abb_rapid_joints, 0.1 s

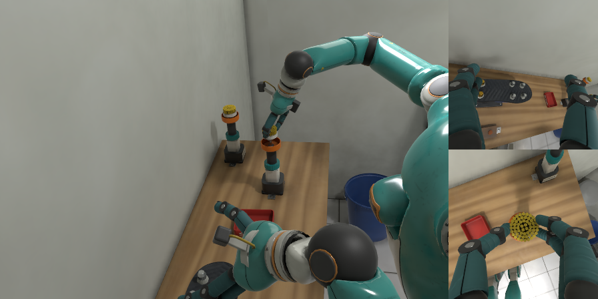R joints 80 78 -48 121 -105 93 -19, 492 -278 1022, 39 -11 -91, -19 -98 4, 34, tips 0 -25 145, 12 26 146, -12 26 146. L joints 5 80 53 134 87 -72 145, 416 348 1189, 83 -27 -48, -3 -90 43, 126, tips 0 75 145, 12 -74 147, -12 -74 147. Torso joints 458. Base. Camera 198 722 1650, 34 -76 -55, -93 -34 -11
T_ROB_R: MoveAbsJ [80.1,77.8,-48.3,120.8,-104.9,93.3,-19.4], vmax, fine, tool0;
T_ROB_R: g_MoveTo 33.9;
T_ROB_R: Set_thumb [0.0,-25.3,144.8];
T_ROB_R: Set_index [11.5,25.8,146.5];
T_ROB_R: Set_middle [-11.5,25.5,146.5];
T_ROB_L: MoveAbsJ [4.6,79.6,52.6,134.3,86.8,-71.9,145.0], vmax, fine, tool0;
T_ROB_L: g_MoveTo 126.1;
T_ROB_L: Set_thumb [0.0,75.1,145.4];
T_ROB_L: Set_index [11.5,-74.1,146.5];
T_ROB_L: Set_middle [-11.5,-74.1,146.5];
Set_torso [457.7];
Set_base [0.0,0.0,0.0];

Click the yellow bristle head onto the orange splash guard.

T_ROB_R: MoveAbsJ [80.0,77.2,-48.7,121.1,-105.2,93.6,-18.8], vmax, fine, tool0;
T_ROB_R: g_MoveTo 19.1;
T_ROB_R: Set_thumb [0.0,1.9,133.9];
T_ROB_R: Set_index [11.5,3.8,139.5];
T_ROB_R: Set_middle [-11.5,3.6,139.5];
